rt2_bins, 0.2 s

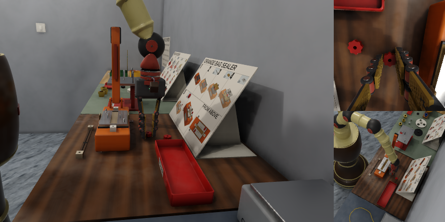R 574 -254 28, -1 0 -100, -96 27 1, 23. Base. Camera 242 -908 312, 50 82 -28, 86 -51 5

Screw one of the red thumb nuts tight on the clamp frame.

0 128 128 142 128 128 128 221 128 128 128
